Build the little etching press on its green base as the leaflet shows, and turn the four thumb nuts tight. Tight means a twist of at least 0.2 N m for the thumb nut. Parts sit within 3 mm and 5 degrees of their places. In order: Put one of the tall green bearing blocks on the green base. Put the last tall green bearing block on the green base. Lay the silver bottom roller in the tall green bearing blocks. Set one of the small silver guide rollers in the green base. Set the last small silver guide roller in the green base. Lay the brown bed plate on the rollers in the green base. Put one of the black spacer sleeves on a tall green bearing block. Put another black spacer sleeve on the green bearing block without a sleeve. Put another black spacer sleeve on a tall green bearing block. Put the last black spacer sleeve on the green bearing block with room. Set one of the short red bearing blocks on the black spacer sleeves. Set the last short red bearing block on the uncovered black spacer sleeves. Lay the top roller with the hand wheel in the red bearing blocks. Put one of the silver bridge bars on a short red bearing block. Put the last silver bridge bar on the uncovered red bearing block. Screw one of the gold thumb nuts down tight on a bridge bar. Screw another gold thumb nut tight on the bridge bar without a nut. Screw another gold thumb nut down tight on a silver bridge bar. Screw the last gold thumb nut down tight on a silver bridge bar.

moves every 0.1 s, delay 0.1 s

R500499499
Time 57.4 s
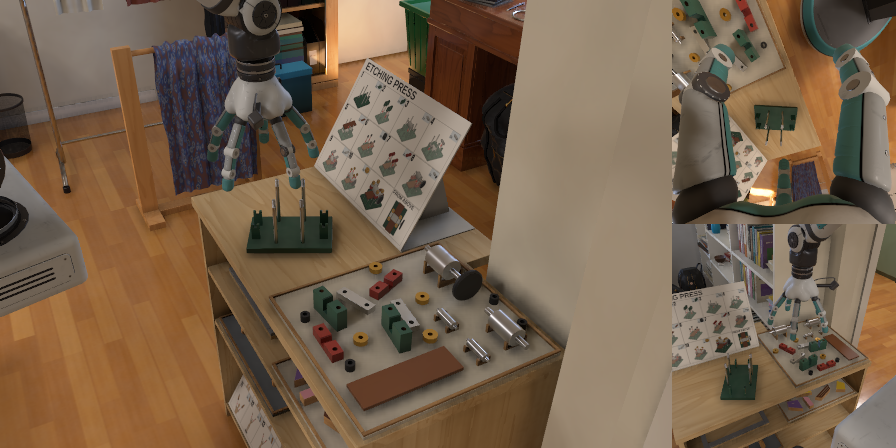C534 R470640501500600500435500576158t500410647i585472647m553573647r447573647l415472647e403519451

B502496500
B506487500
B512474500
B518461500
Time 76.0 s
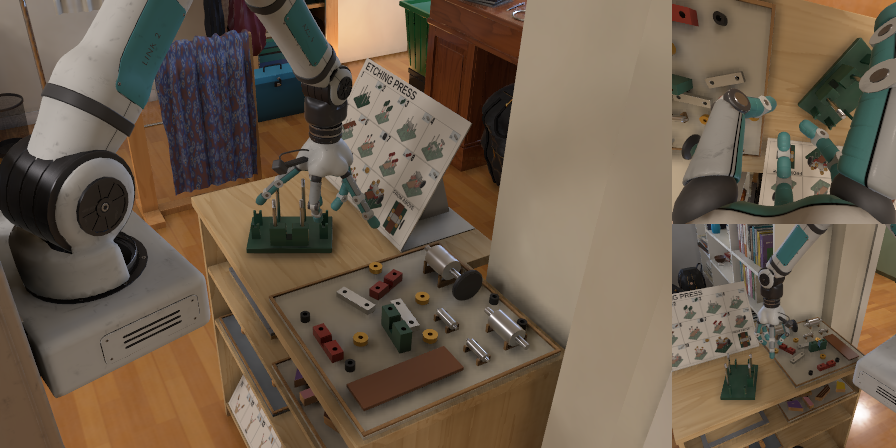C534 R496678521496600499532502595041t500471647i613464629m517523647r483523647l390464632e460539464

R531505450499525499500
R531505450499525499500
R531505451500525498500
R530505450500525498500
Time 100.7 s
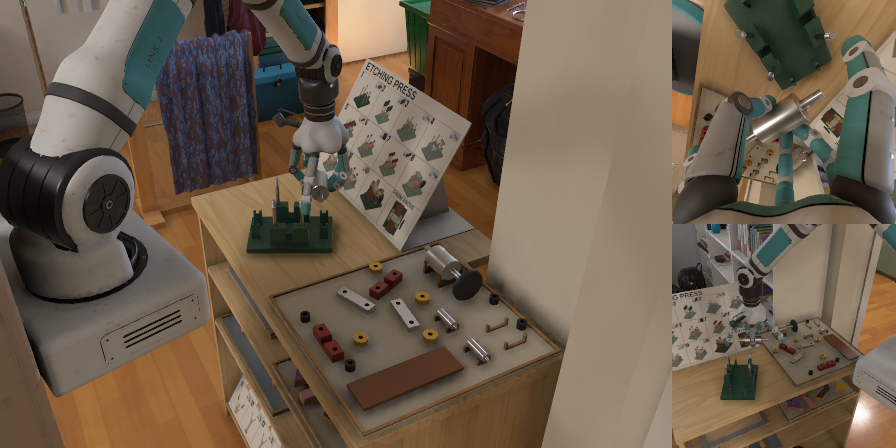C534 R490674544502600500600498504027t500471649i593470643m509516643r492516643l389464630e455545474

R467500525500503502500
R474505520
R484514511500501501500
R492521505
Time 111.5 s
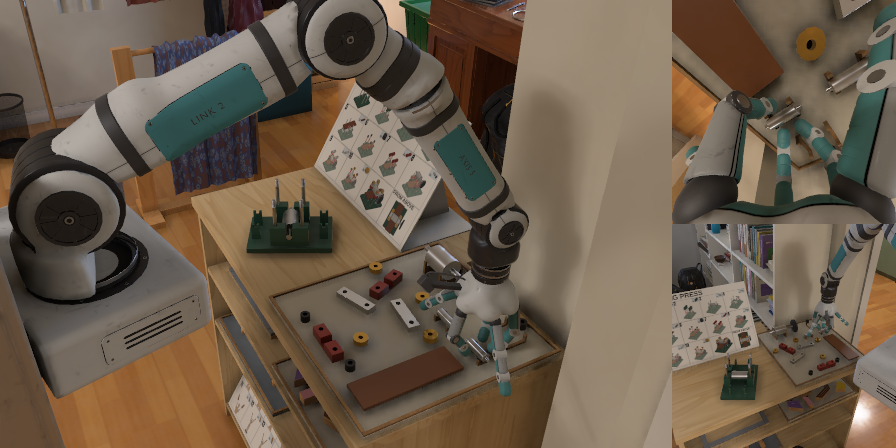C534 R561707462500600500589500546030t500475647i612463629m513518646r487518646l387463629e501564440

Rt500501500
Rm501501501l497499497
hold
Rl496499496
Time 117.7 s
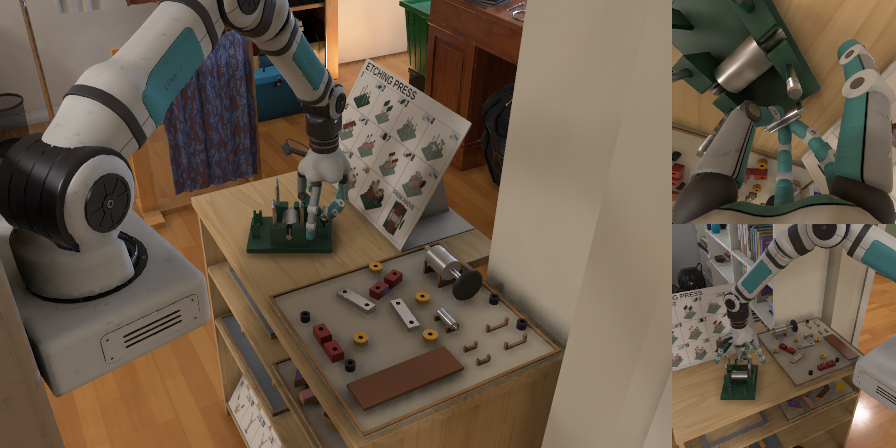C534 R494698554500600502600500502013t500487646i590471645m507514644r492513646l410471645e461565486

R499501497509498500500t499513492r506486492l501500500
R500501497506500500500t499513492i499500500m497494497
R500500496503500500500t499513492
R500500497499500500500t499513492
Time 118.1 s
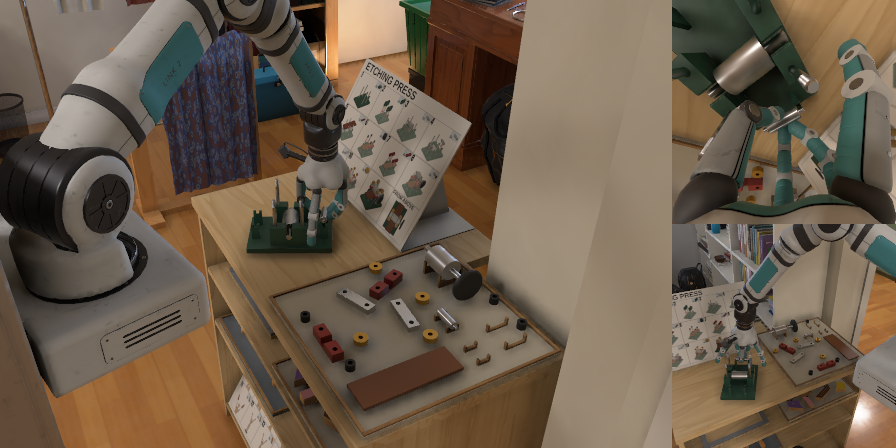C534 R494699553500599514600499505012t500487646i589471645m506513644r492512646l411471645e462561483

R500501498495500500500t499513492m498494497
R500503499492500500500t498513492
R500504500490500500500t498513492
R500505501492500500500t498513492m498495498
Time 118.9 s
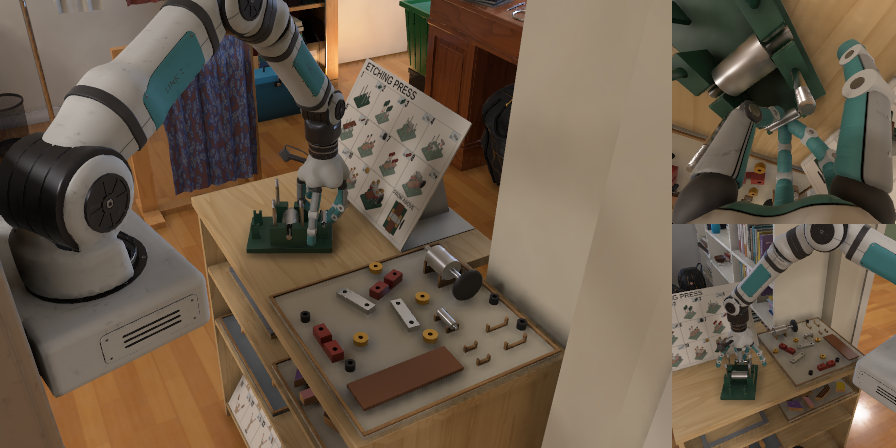C534 R494701554500600500600500506011t500487646i589471645m506512643r493512646l411471645e461568487

Rt498514491
Rt498514492r505486492
Rt498514492m500496499
Rt498514492
R501502499t498514492
R502502501t498514492
R502502500t498514492m500497499
R502502497t498514491
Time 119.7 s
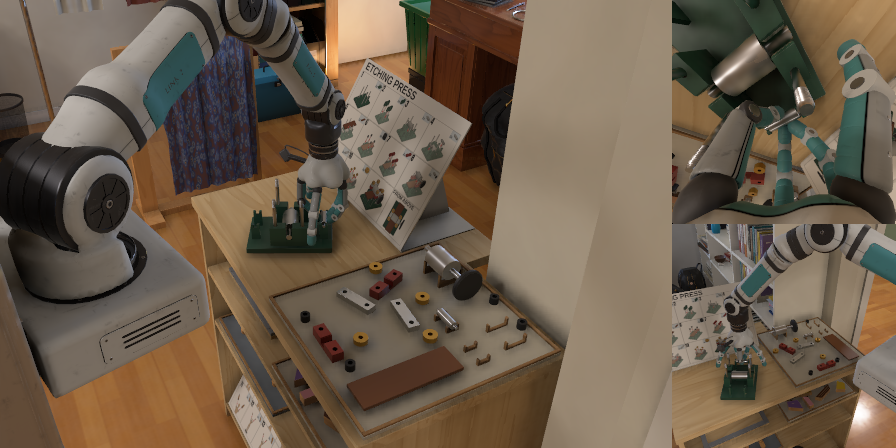C534 R494701554500600500600500506011t500486646i589471645m506512643r493511646l411471645e462568487

R501502496t498515491
R498502496t498515491
R497502498t498515491m500498499
R497502501t498514491
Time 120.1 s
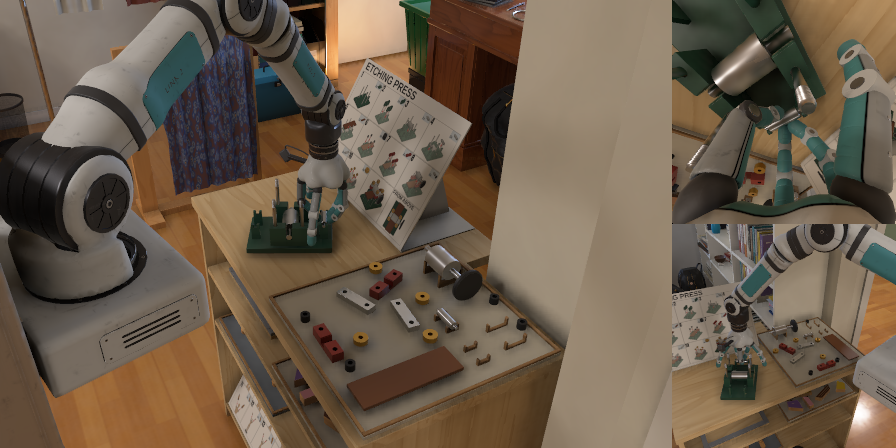C534 R494701553500600500600500505011t500487646i589471645m507512644r494511646l411471645e462568487

R499502501t498514491r504486492
R500502499t498514491m501497499r504486492
R501502498t498513492
Rt498513492r504485491
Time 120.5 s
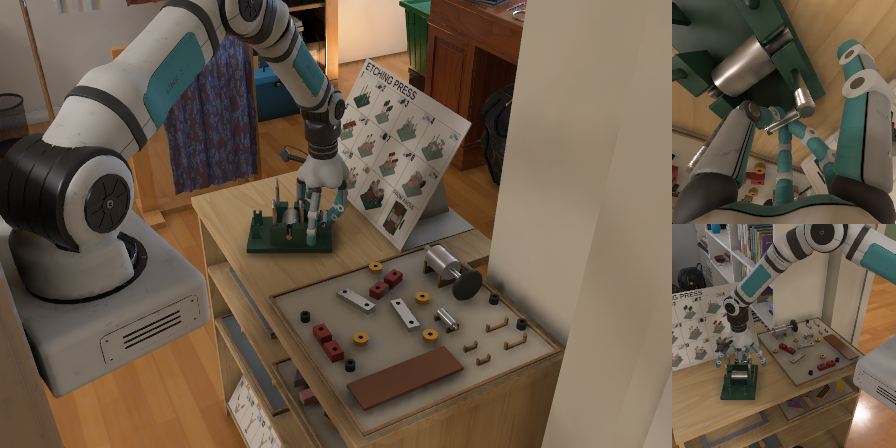C534 R494701554500600500600500506011t500487645i589471645m507513644r493512646l411471645e461568487

Rt498513492r505485491
Rt498514492
Rt498514492
Rt498514492
Rt498514492m501497500
Rt498514492m502497500r504484491
Rt498514492
Rt498514492
Rt498514492
Rt498514492
R498502497t498514492
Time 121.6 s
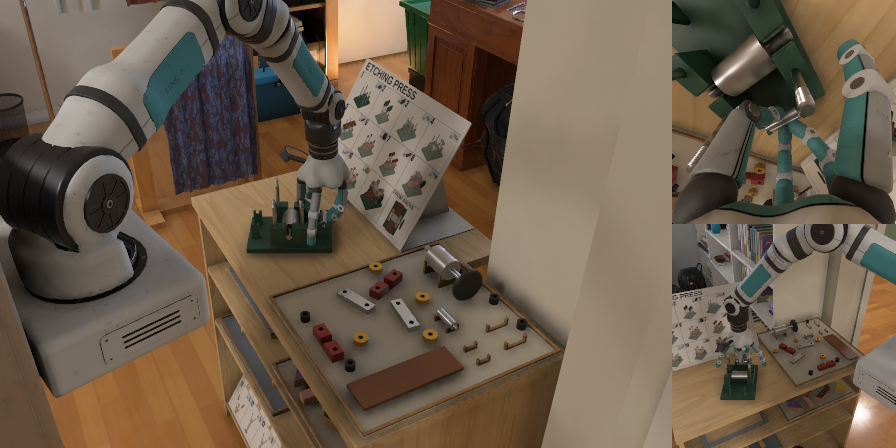C534 R494701554500600500600500506011t500487646i589471645m507512644r493512646l411471645e461568487

R498502498t498514492
R498502500t498514492
R500502501t498514492r503485492
R502502501t498513492
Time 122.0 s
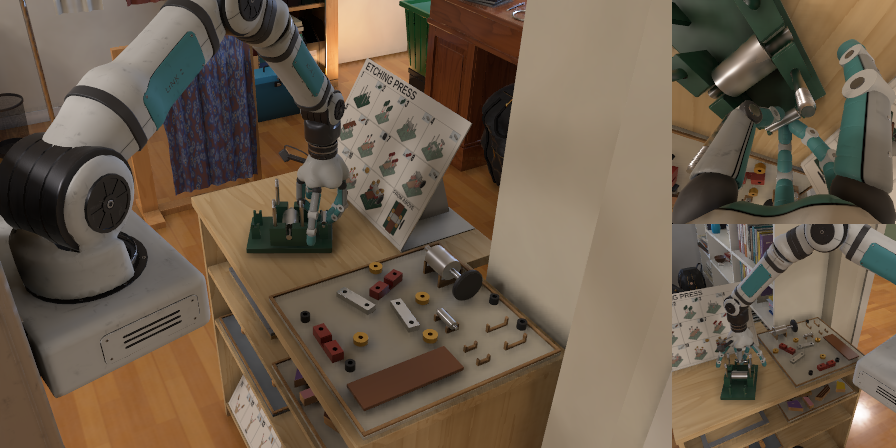C534 R494701554500600500600500505011t500487645i589471645m507513644r493512646l411471645e461568487

R503502499t498514492r504484491
R503502497t498514492
R501502497t498514491
R500502498t498514491
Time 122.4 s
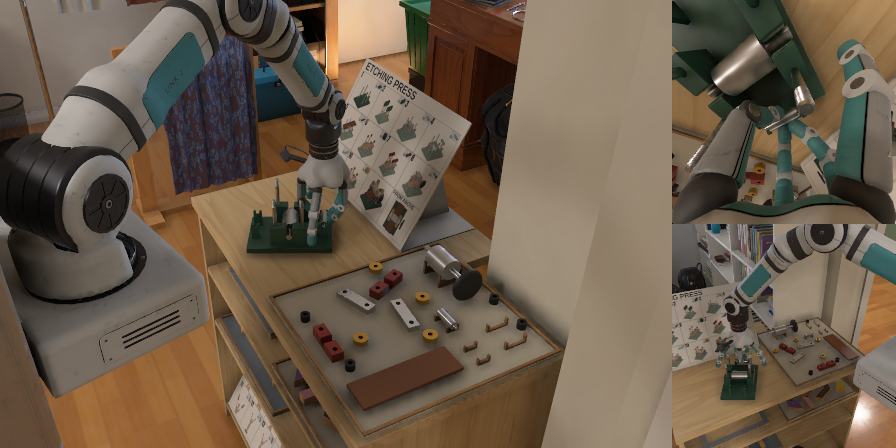C534 R494701554500600500600500506011t500486646i589471645m508512644r493511645l411471645e462568487

R499502499t498514491
Rt498514491
Rt498514492m501498500
Rt498514492
Rt498514492
Rt498514491
Rt498514491
Rt498514492
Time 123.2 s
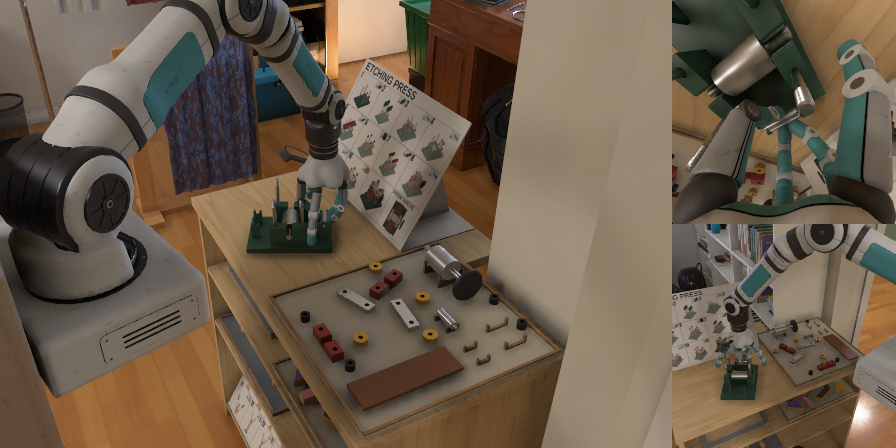C534 R494701554500600500600500506011t500487645i589471645m508512644r493511646l411471645e462568487

Rt498514492
Rt498514492
Rt498514492
R500499499t498514492r503484491
Rt498514492
Rt498515491
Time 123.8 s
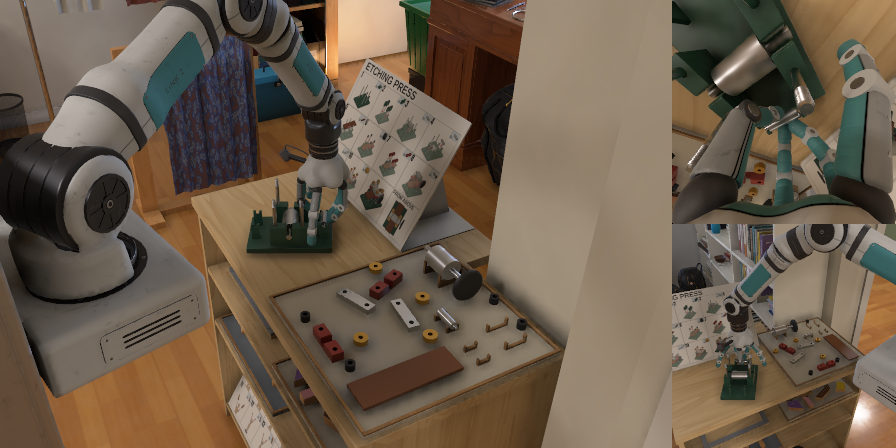C534 R494701554500600500600500506011t500486646i589471645m508512644r493511646l411471645e462568487

Rt498515491m501498499
R500499499t498515491
Rt498515491
Rt498515491
Rt498515491
Rt498515491
Rt498515491
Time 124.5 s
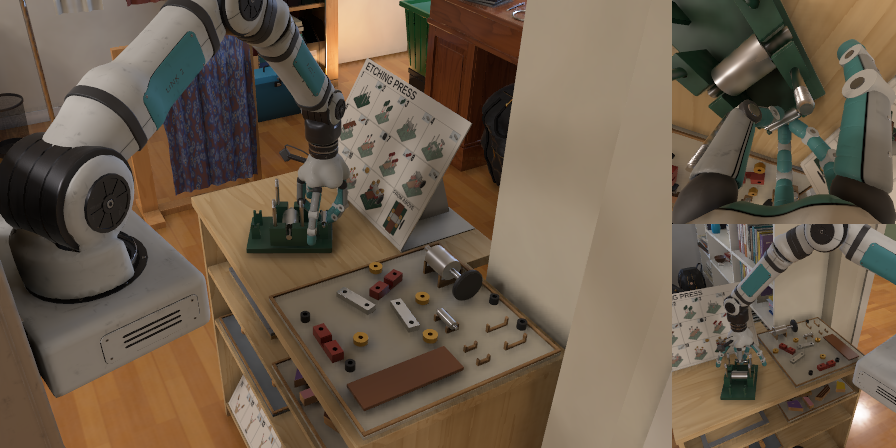C534 R494701554500600500600500506011t500487645i589471645m508512644r493511646l411471645e461568487

Rt498515491
R500499499t498515491
Rt499512493r505488493
R500501499t499505498m500499500r501495498
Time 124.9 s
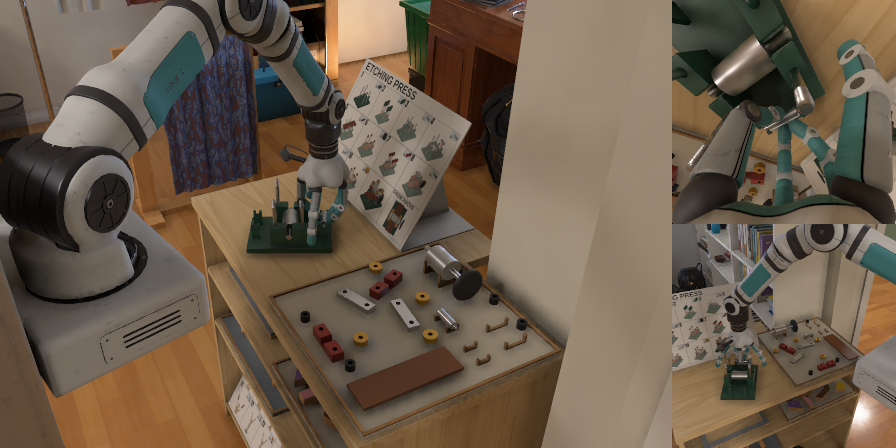C534 R494701554500600500600500506011t500487645i589471645m508512644r493511646l411471645e461568487

R500503499t500499500m500501500r499500500
Rr499500500
Rm501501500r499501500
Rt500500499m501501500
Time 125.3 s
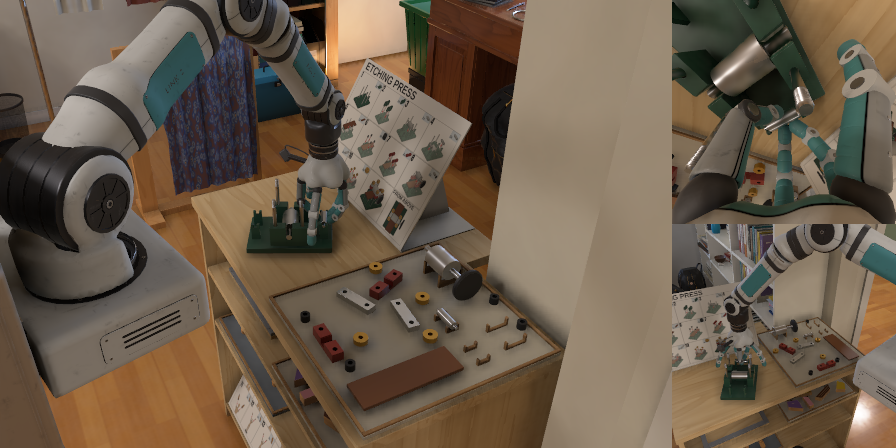C534 R494701554500600500600500505014t500485646i589471645m508513644r493512646l411471645e462568487

Rt500498499i502500499m503502500r498502499l498500499
Rt500494500i508498496m506506501r495505500l492497496
R500499498t500492500i515495491m507507502r493506500l485495491
Rt500494501i514495491m504505502r495505501l484495490
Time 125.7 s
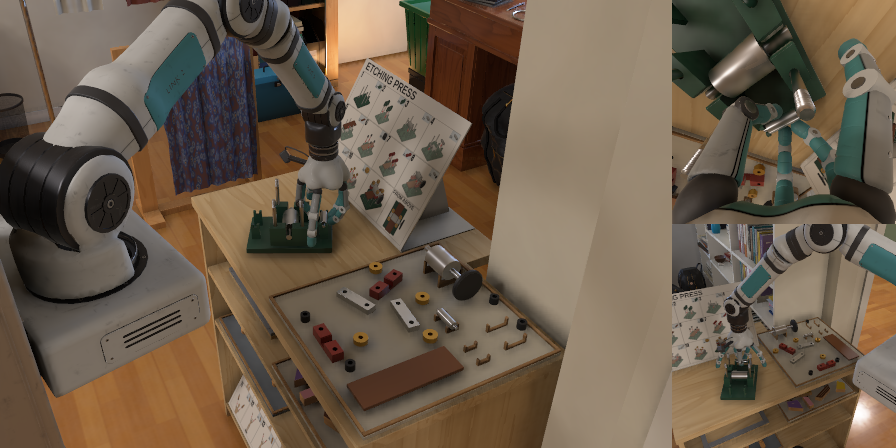C534 R494702554500600500600500505023t500481646i593470643m512517644r490516646l407470643e462568487

Rt500498501i512496492r498502501l485495490
Ri508497494m500500501l490497492
R500497499i506498495m499498500l494498495
R500492499i506498495m499498501l497499497
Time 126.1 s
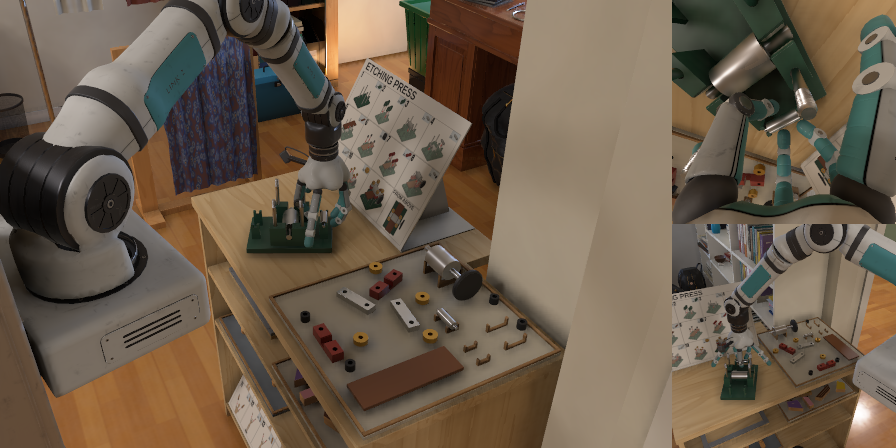C534 R494702554500600500600500505032t500477647i608465633m515520646r486519647l390464632e462568487

R500485499l498499498
R500476498
R502470495
R509472486500499499500
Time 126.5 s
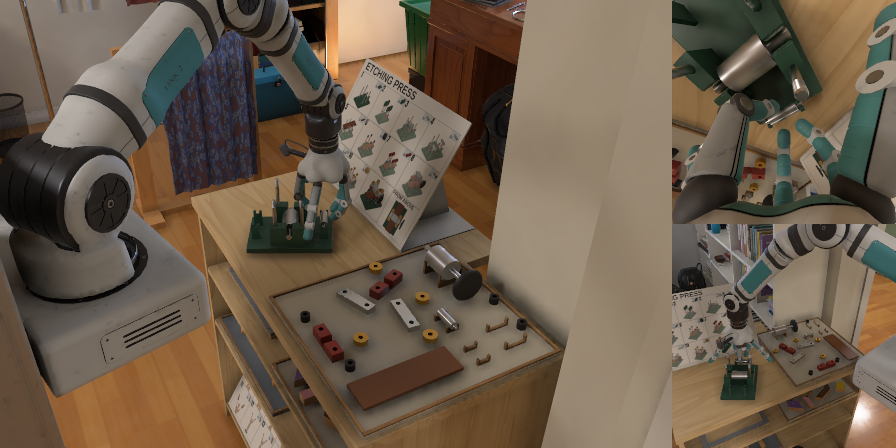C534 R494696554500600500600500505030t500477647i613463629m514519647r486519647l388463630e461564485

R518479476500497498500
R527488464501495498500
R534494456502493497500
R537497451502491496500
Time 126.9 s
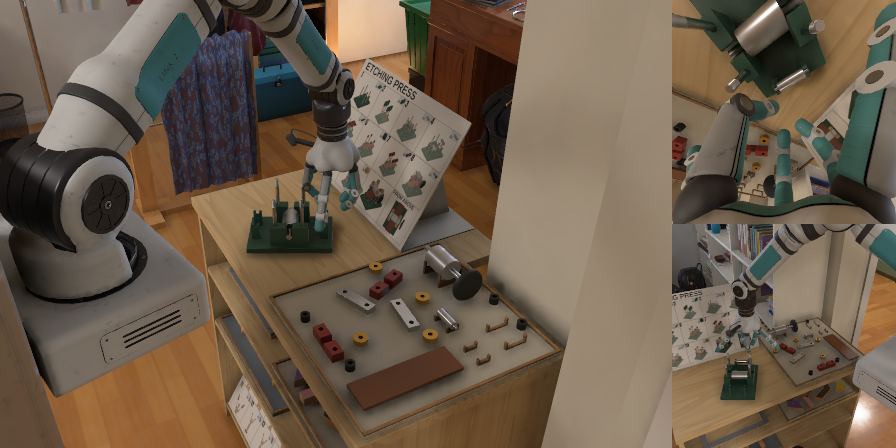C534 R501687544502600501600498509030t500477647i613463629m514519647r486519647l388463629e463555478

R537499451501491495500
R537500451501491495500
R537500452501491495500
R537499451501491495500
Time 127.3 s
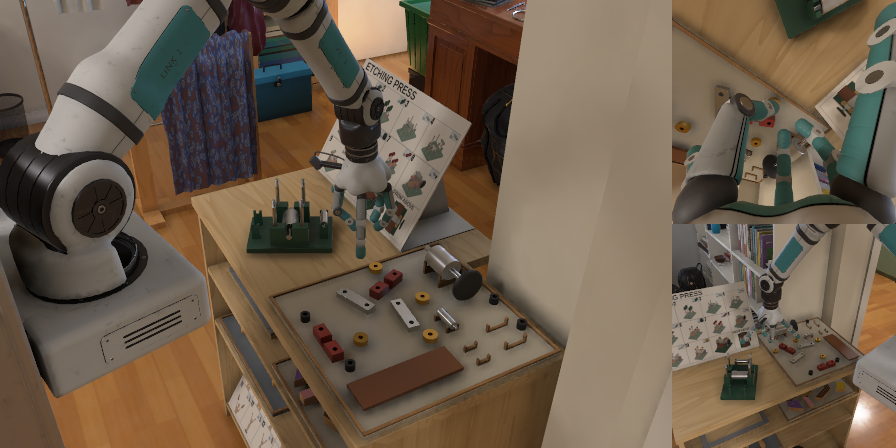C534 R519687522509600505597490524030t500477647i613463629m514519647r486519647l388463629e471547466

R536500451501491495500
R536500451501491495500
R537500452501491495500
R537501453500492494500
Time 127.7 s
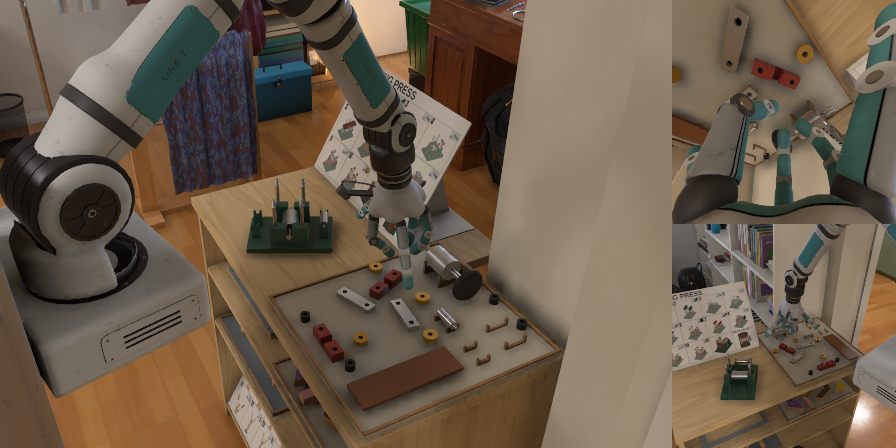C534 R535687501515599508591483537030t500477647i613463629m514519647r486519647l388463629e479545455

R535505454500493495500
R529510461500495496500
R522515471500497498500
R511519484
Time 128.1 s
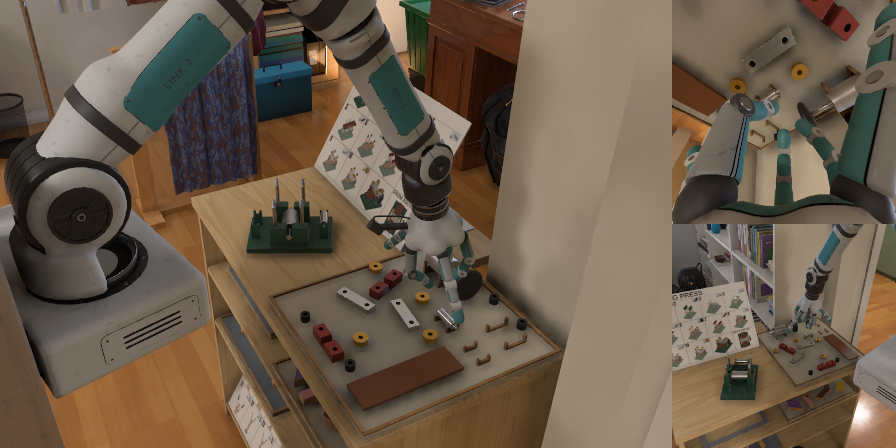C534 R549691484519598511587478545030t500477647i613463629m514519647r486519647l388463629e486547447

R504520494
R500514498500500499500
hold
hold
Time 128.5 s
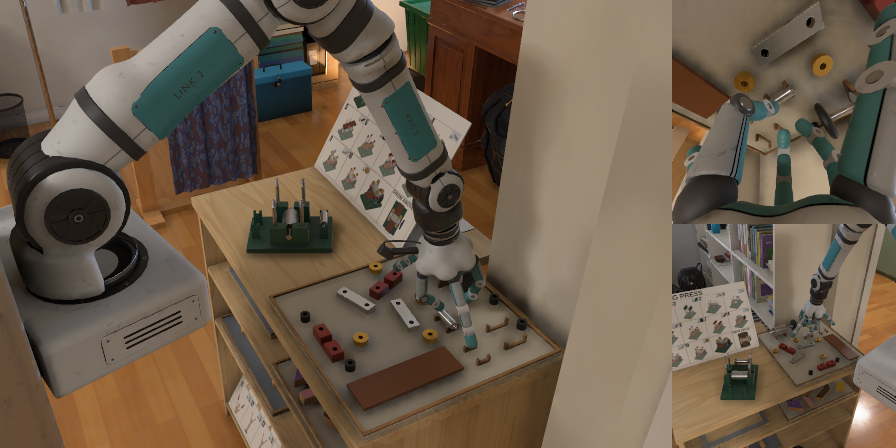C534 R551698481520597511586477546030t500477647i613463629m514519647r486519647l388463629e489551448

hold
R499499500
hold
hold
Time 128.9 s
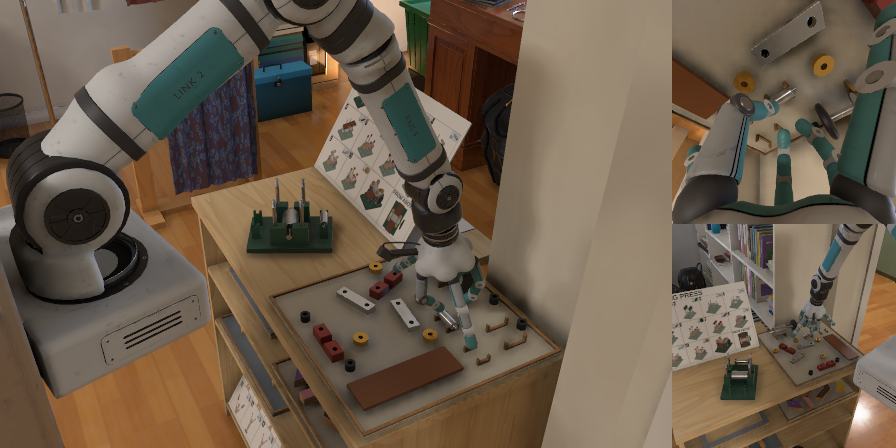C534 R551698481520597511586477546030t500477647i613463629m514519647r486519647l388463629e489551448

hold
R499503499
R499508499
R499515500
R500519501
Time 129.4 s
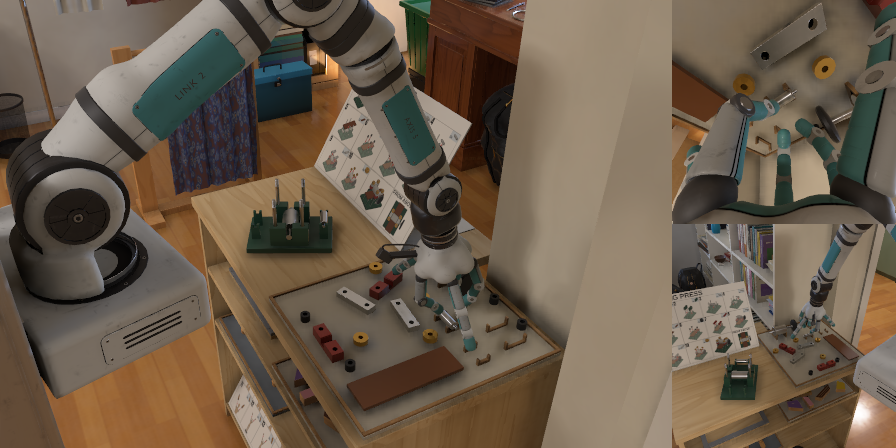C534 R551700481520597511586477546030t500477647i613463629m514519647r486519647l388463629e491554449

R500519500
R499514499
R499507499
R499502499500500500500
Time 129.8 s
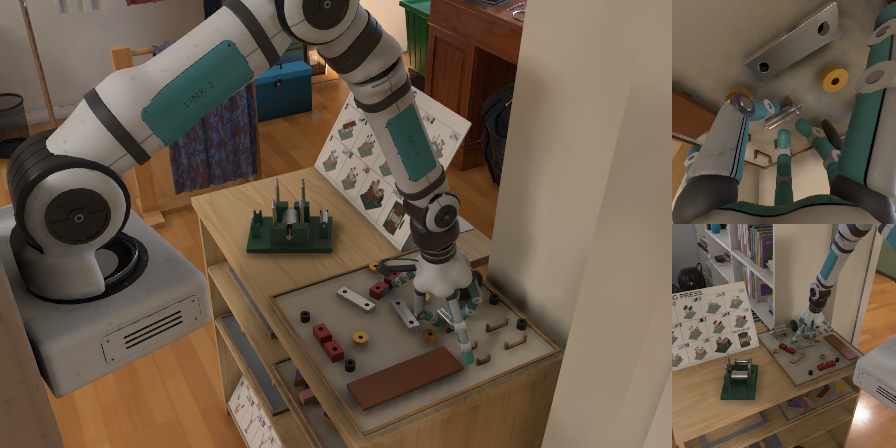C534 R551708482520597511586477546030t500477647i613463629m514519647r486519647l388463629e493558450

hold
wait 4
Rt500504500m497496500r502497500
Rt500505500m496495500r503496500
Rt500506500r503496500
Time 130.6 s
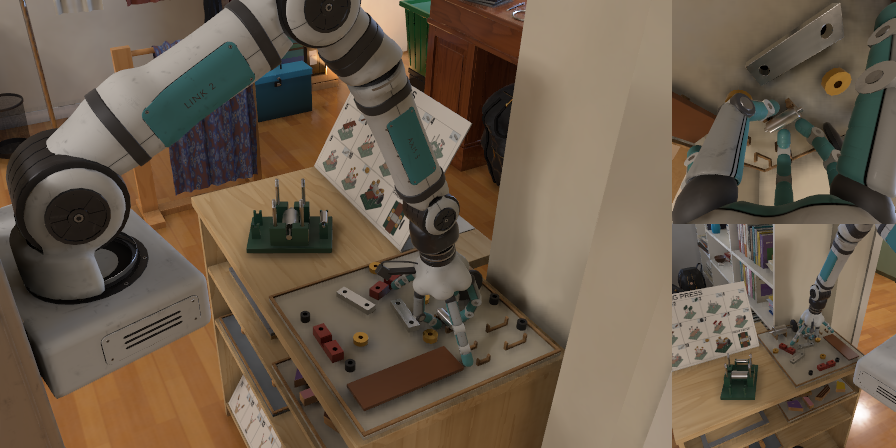C534 R551708482520597510586478546029t500478647i613463629m513518647r487518647l388463629e493559450

Rt500506500m496495499r503496500
Rt500505500m496494499r503496500
Rt500501500r503496500
Rt500500499m500499500r503495500
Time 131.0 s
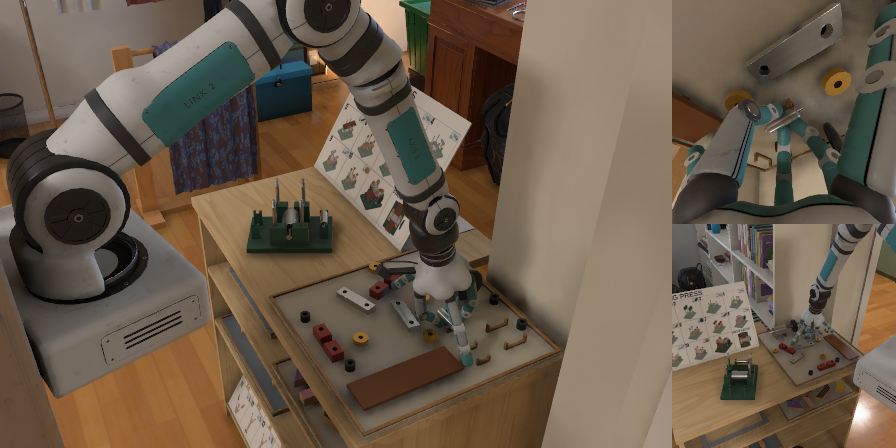C534 R550708481520597510586478546016t500484648i613463629m508513647r490513647l388463629e493558450

Rt500504498m499497499r501498499
Rt500508496i498501502m498495497r502497497l501501502
Rt500511495i494502505m496493496r503495496l505502504
R500495499m496492495l506502505
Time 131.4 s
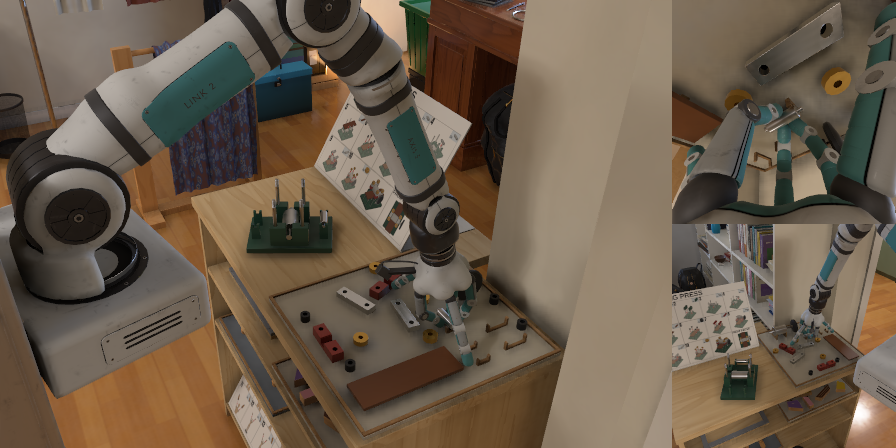C534 R551708481520597510586478546014t500484647i612464630m508512647r492512647l388464630e493559450

R500489500i494502505r503494497l506502505
R497482502500499500500i494502505l506502505
R491477506499498500500i494502505l506502505
R481475513498492500500i494502504l506502504
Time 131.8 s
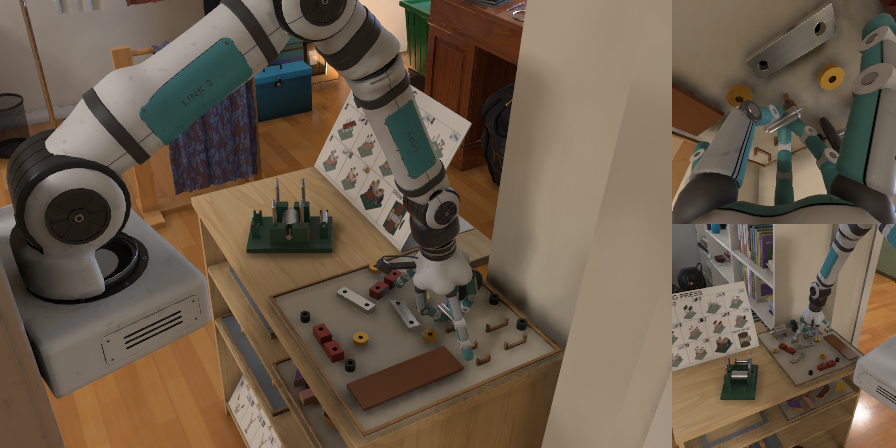C534 R550704482520597511586477546013t500485647i606466635m507512647r492512647l394466635e491556450

R471477521496483500500i494502504l506502504
R463481526494475499500i494502504l507502504
R460485529493469499500i493502504l507502504
R460487530493465500500i493502504l507502504
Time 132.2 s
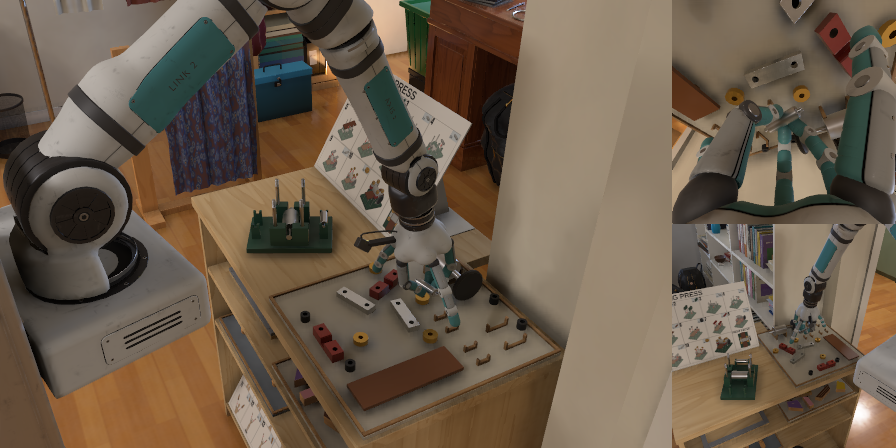C534 R539695490518598509573480565013t500485647i599468640m507512647r492512647l402468640e483547453

R460488530493463500500l507502504
R460488530493463500500i495502502r502494497
R460488529493464501500
R460487530494464501500
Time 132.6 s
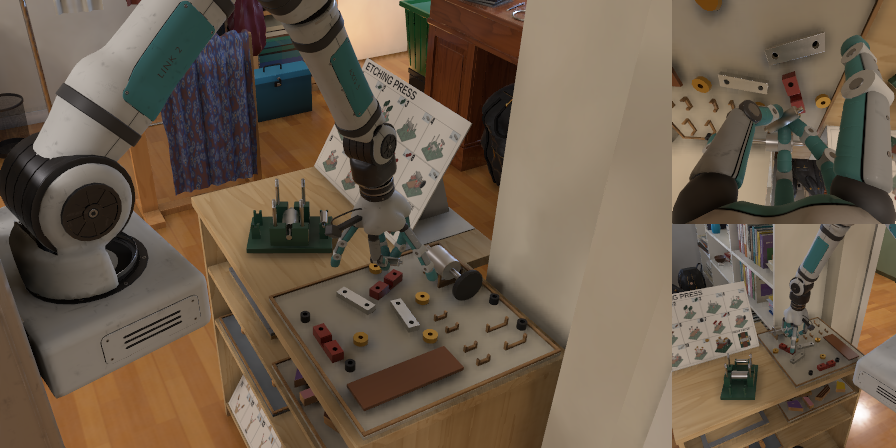C534 R520689505514599507522490597013t500485647i591471644m507512647r492512647l410471645e470542461

R460487530495464501500
R460488529495463501500
R461488529495463501500
R461488529495463502500
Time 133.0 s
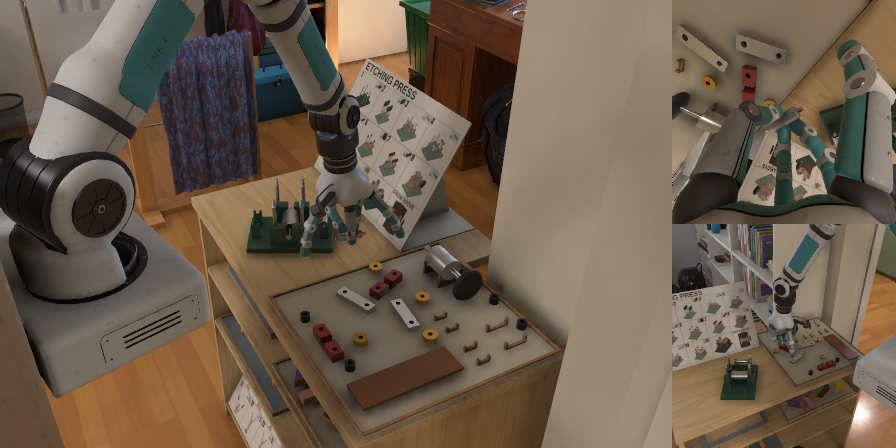C534 R503684518510599505469499595013t500485647i589471645m507512647r492512647l411471645e460540466

R460488529496463502500
R460488530497463502500
R460488529497464502500m498492496
R461487529497463502500
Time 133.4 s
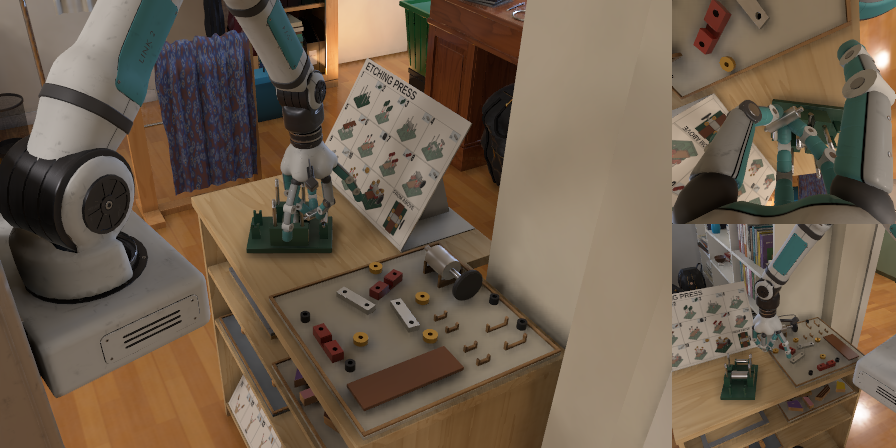C534 R488680530506600503428502570013t500485647i589471645m507512647r492512647l411471645e454540469

R460488529497463503500
R460489530498465503500
R460491529499469503500
R464495526500477502500
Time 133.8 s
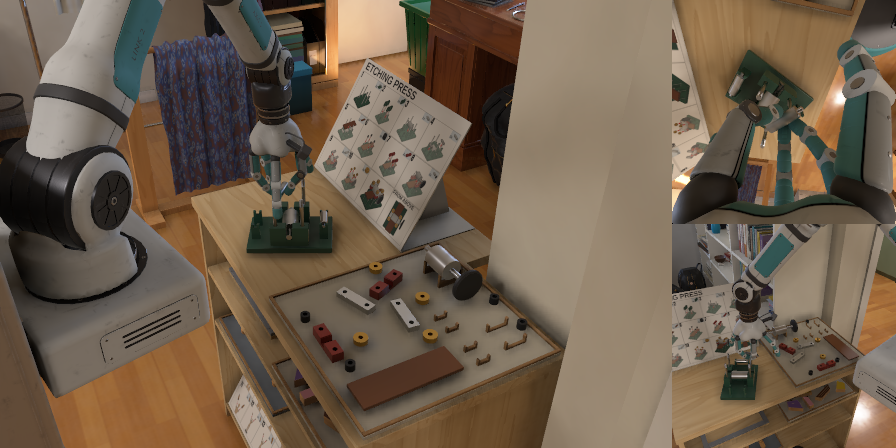C534 R468675544502600500402502517013t500484647i589471645m508512647r492512647l411471645e444541475

R470501522500486501500
R480512514500494501500
R490523507500498501500
R497533501
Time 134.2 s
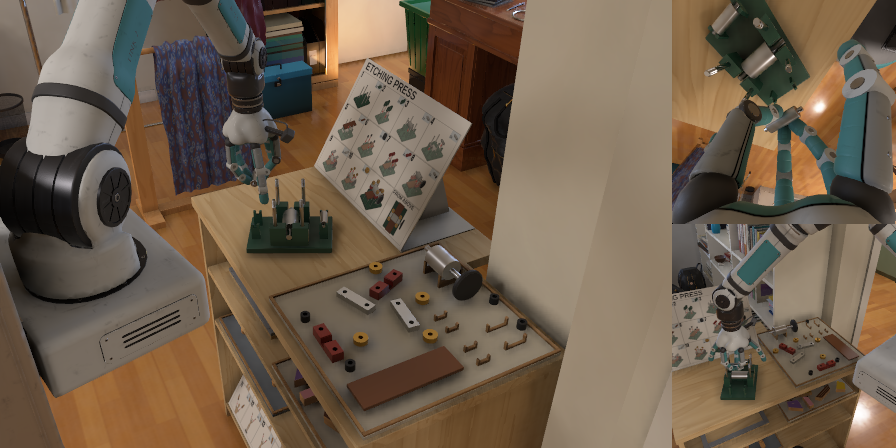C534 R457677553500600500400500499013t500484647i589471645m508512647r492512647l411471645e441545479

R500539499r501493496
R500538498
R500529498
R500517498
